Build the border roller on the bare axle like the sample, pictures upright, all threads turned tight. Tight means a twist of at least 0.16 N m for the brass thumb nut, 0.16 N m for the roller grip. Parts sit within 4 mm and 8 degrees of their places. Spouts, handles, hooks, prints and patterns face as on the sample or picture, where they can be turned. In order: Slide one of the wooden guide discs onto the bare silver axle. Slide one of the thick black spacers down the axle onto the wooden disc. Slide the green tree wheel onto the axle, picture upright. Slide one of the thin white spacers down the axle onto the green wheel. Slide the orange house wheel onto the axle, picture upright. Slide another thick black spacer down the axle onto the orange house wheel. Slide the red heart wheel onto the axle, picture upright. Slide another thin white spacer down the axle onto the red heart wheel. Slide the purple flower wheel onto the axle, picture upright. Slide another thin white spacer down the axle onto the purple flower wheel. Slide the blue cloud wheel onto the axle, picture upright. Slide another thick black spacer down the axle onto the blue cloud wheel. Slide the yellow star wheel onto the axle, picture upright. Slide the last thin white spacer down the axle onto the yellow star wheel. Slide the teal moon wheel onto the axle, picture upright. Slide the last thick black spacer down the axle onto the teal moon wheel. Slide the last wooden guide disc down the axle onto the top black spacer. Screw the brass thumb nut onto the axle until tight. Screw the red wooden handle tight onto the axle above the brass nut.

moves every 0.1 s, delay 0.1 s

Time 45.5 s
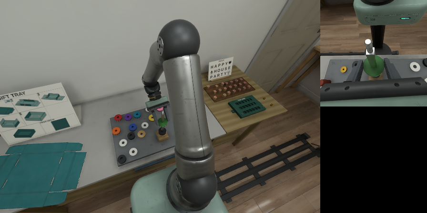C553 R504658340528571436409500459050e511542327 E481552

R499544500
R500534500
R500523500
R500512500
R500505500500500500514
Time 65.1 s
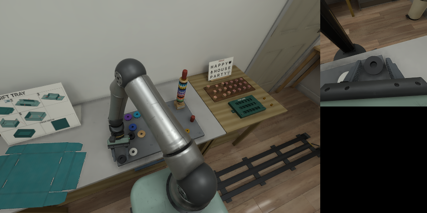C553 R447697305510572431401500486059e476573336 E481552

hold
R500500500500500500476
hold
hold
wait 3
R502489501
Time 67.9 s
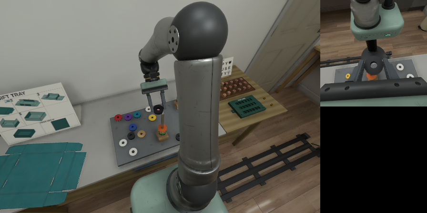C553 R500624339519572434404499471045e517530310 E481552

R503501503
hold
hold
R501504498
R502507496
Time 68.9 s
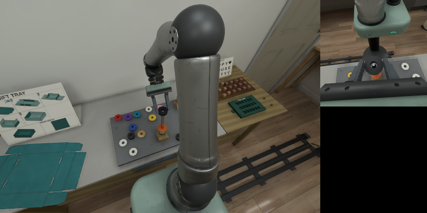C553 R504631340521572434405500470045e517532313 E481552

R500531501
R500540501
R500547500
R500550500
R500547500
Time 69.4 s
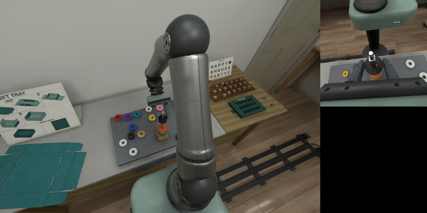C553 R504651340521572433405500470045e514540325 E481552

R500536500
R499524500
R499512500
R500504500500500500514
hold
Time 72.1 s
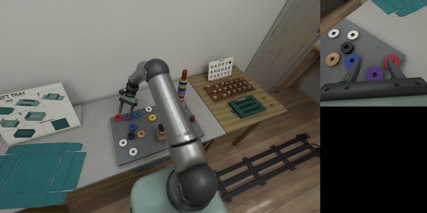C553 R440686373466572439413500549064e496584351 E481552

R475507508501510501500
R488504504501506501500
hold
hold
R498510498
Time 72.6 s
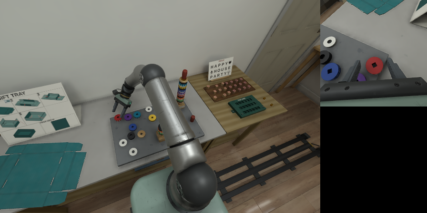C553 R428689377457572445421500562064e493588352 E481552

R495520496
R496519496
R498513498
R500508499
R500505500
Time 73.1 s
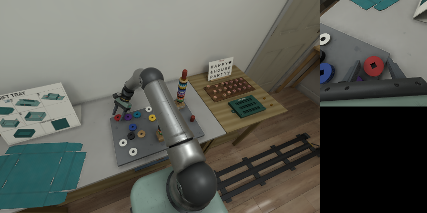C553 R427696375457572445421500562064e491593353 E481552

hold
hold
R500500500500500500476
hold
hold
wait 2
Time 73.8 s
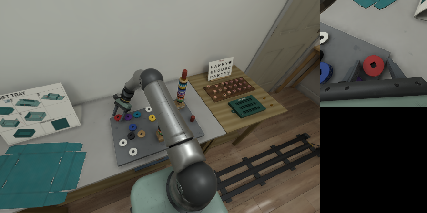C553 R427698375457572445421500562063e491594353 E481552

hold
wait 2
R502489499
R504476498500499499500
R511465495500496499500
R518459492500494500500
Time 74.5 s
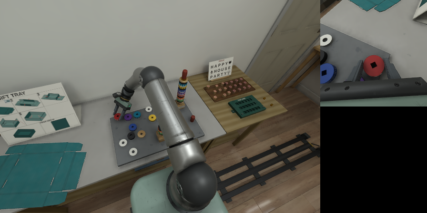C553 R428692375457572445421500562050e492590352 E481552

R526458489499493500500
R530460486499492500500
R533463485500491500500
R535464484500490500500
R535465485499490500500
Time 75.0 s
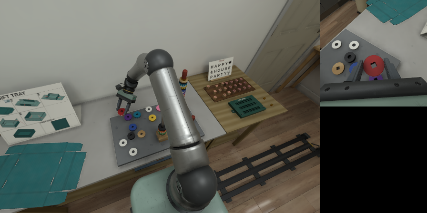C553 R442670368465572440413499550050e500569346 E481552

R535465485499491500500
R535465484499491499500
R535465484499491499500
R534465485500492500500
R535465485500492500500
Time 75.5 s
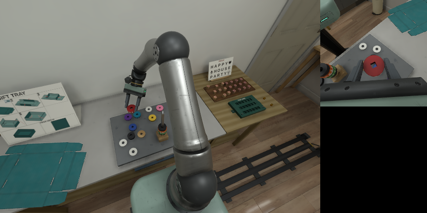C553 R462651360476572435406500535050e509551336 E481552

R535465485499492500500
R534466485499493500500
R537468484499493500500
R540472482500492499500
R542479481500492499500
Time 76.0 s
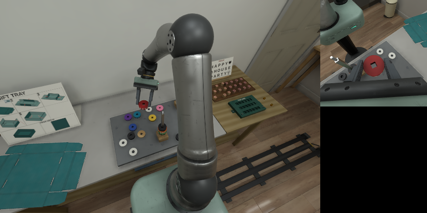C553 R482631351485572432402499521050e517537322 E481552

R543485481499492500500
R536493485499493500500
R526499489500495500500
R514501494
hold
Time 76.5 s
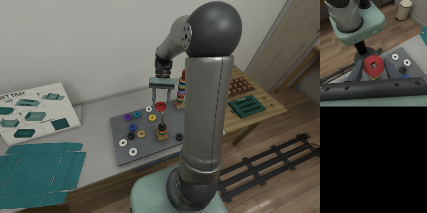C553 R502625342494572431400499508050e523530310 E481552

hold
hold
R501503498500497499500
R501507496500495499500
R500511497
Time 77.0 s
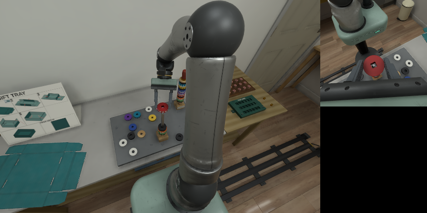C553 R503626341497572431400500505050e523530311 E481552

R500514499
R500516500
R500517500
R500523500
R500531500
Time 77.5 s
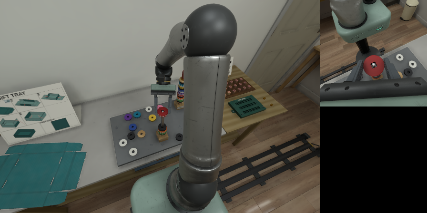C553 R503633340498572431400500504050e522532314 E481552

R500537501
R500540501
R500542500
R500540500
R500532500
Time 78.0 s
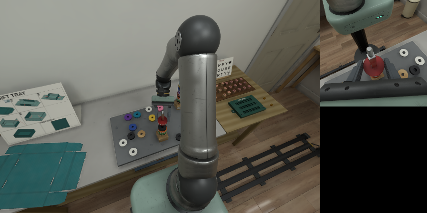C553 R503656340498572430400500504050e521543330 E481552

R500522500
R500512500
R500505500500500501515
hold
R500500500500500500500
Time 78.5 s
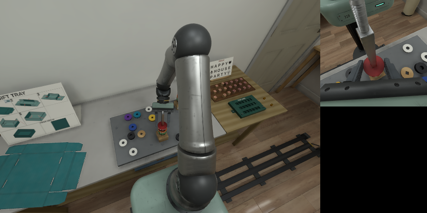C553 R503665340497572431400500504063e520547334 E481552

hold
hold
hold
R499500513
R498500527
R495504537e501519518
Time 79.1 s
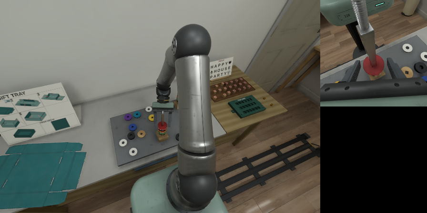C553 R503665344497572431400500504065e520550336 E481552

R491509542500499500494
R487515543
R482519540
R480522538500499500500
R479523538
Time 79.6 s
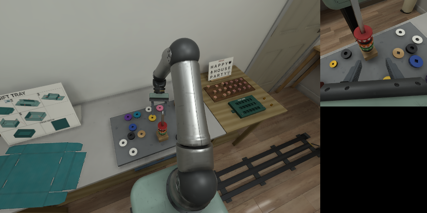C553 R497671364498572430400500503059e517563346 E481552

R478523537501499500500
R478523537
R479524537500499500500
R480523536
R483518529
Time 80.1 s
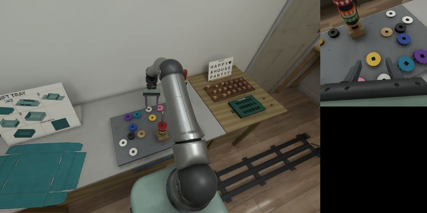C553 R485684386500571430400500500059e509589357 E481552

R488513520501500500500
R494507510
R498503503
hold
R500500500
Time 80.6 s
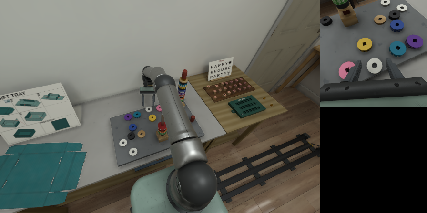C553 R480690395500572430400500500059e505607359 E481552

R499501500
R499510497
R500519494
R500518495
R500513498
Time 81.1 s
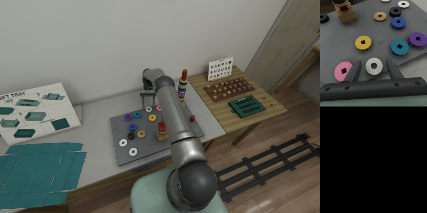C553 R480695393500572430400500500059e505608359 E481552

R500508500
R500504500
hold
hold
R500500500500500500476
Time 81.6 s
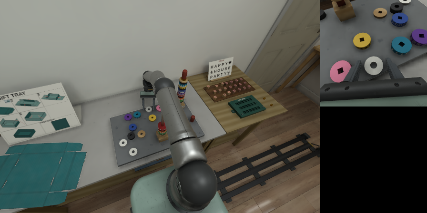C553 R480698393500572431400500500059e504611359 E481552

hold
hold
hold
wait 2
R501487498
R502472496
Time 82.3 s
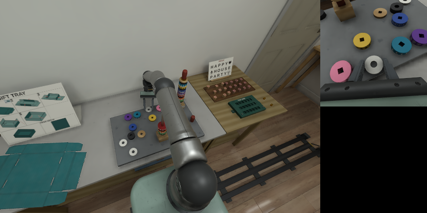C553 R480697393500572430400500500044e504611359 E481552

R504459491
R506453485500499500500
R509451480
R511453476499499500500
R512454474499499500500
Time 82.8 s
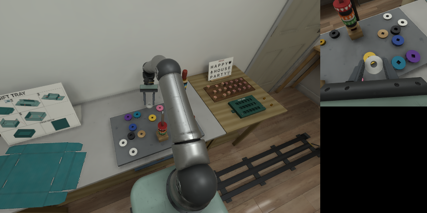C553 R483673385501572431400500499044e508585355 E481552

R513455473
R513455473
R512454473499499500500
R512454473
R513454473
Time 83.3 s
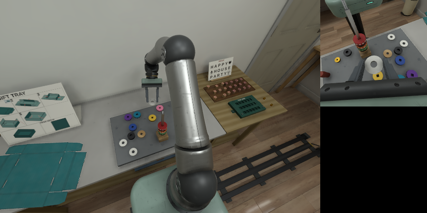C553 R490648370501572431400500498044e513557342 E481552

R513456472500499500500
R514459469
R517467463499499500500
R519476459
R516487463
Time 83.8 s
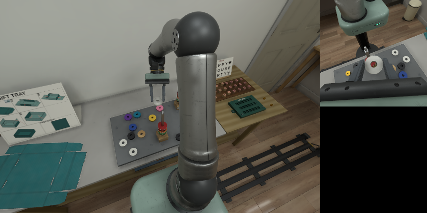C553 R498627352502572431400499497044e519537322 E481552

R513496471
R507501485
R502501496
hold
hold
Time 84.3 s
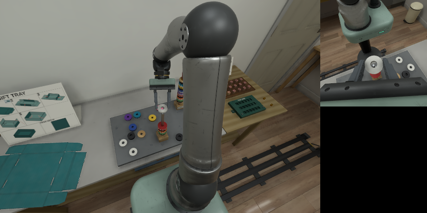C553 R503625341502572430400500496044e521530311 E481552

R501503500
R501508499
R501512499
R500514500
R500515500
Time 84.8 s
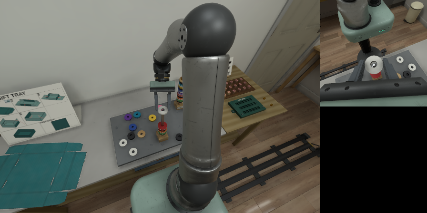C553 R503629341502572430400500496044e521531313 E481552

R500517500e502506510
R500524500e502509514
R500530500
R500533500
R500534500
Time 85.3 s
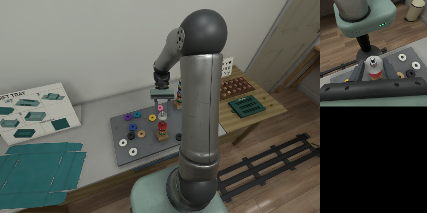C553 R503642341502571430400500496044e521535319 E481552

R500534501
R500533501501499500500
R500528500
R500521500
R500512500
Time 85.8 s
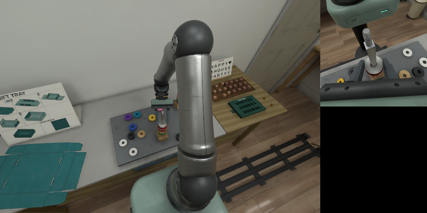C553 R503660341503572431400500496044e520545331 E481552

R500505500500500500515
hold
hold
hold
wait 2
R497500515500501500500
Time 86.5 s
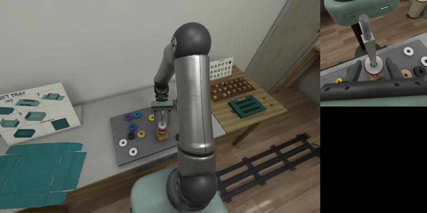C553 R503662341503572430400500496059e519546332 E481552

R491502530500502500500
R480508536500505500500
R469513536500509500505
R460518530500511500500
R455522524500512500500
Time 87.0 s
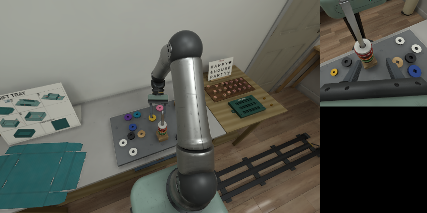C553 R495665356497572431400500504064e517555340 E481552

R452523520500513500500
R452524519500513500500
R452524519501513500500
R451524519501513500500
R452523519500513501500
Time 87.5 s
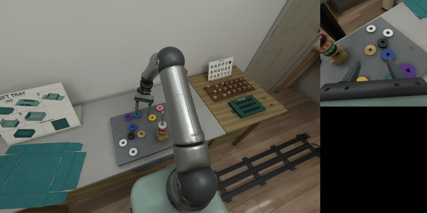C553 R469677368482572433404501527064e507571349 E481552

R453523519500513501500
R461519516501511500500
R471514511501509500500
R484508506
hold
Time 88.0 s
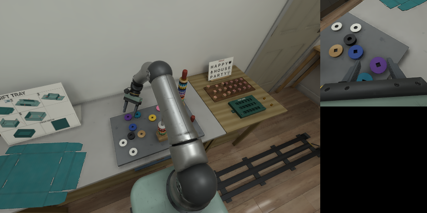C553 R447688377468572438411501546064e499587353 E481552

R499500500
hold
R500502500
R498510497
R497518495
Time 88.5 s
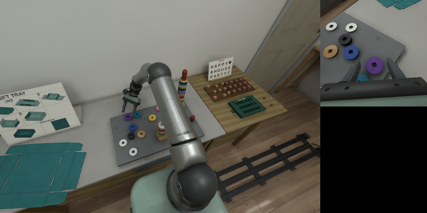C553 R445690377467572439412500547064e498588354 E481552

R497518496
R498514498
R499508499
R500504499
hold
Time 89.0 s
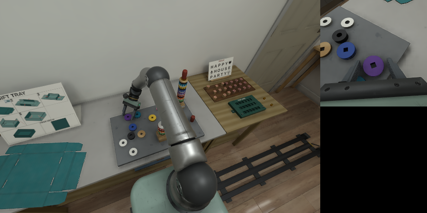C553 R444697376467572439412500547064e497593355 E481552

R500501500500501500476
hold
R500500500500500500500
hold
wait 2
R501489500
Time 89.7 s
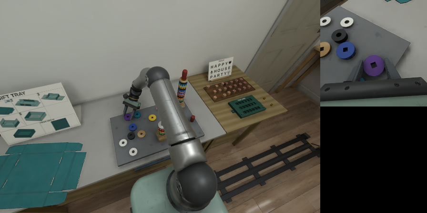C553 R444698376467572439412500548050e497593355 E481552

R504476498500499500500
R509464495500496500500
R515456491500494500500
R521454488499493500500
R525456485499491500500
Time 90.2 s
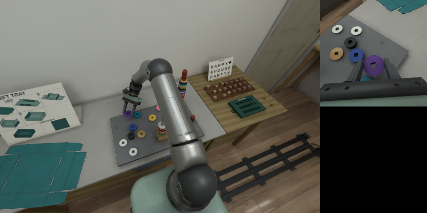C553 R448683373470572438410500544050e500580351 E481552

R528459484500490500500
R529460482500489500500
R530460483499490500500e516468483
R530460483499490499500
R529460483499490499500
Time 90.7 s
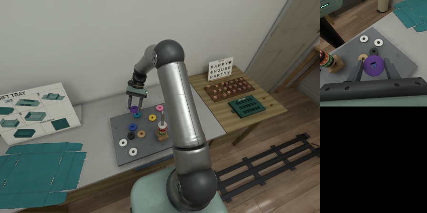C553 R463659364481572433404499527050e508560342 E481552

R528460483499491500500
R529460484500492500500
R530460483500492500500
R531463481499492500500
R534467481499492499500
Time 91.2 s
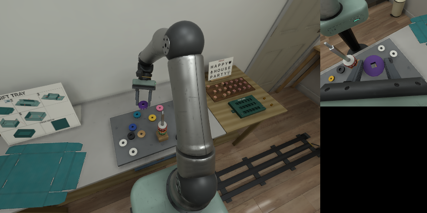C553 R481635354494572431400499509050e516540325 E481552

R538474479499491500500
R540482477500491500500
R534491480500493499500
R525498486499495499500
R513501493
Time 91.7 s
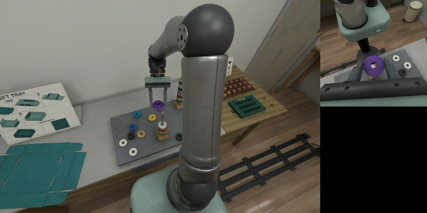C553 R499625343503572431400500495050e521531313 E481552

hold
hold
hold
hold
hold
